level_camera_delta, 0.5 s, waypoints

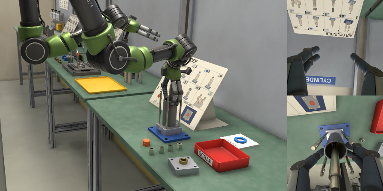R 123 416 1290, 0 100 0, 43 0 -90, 49, tips 0 -33 145, 12 34 147, -12 33 147. L 42 196 1552, 83 40 40, -43 -1 90, 80, tips 0 49 146, 12 -48 147, -12 -48 147. Base. Camera 569, 1 30 95, 100 -4 0

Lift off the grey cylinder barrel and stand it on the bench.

R504299493500526500485t500516497i500487497m500487498 L500500500500500500501t500500500i500500500m500500500 B500500500
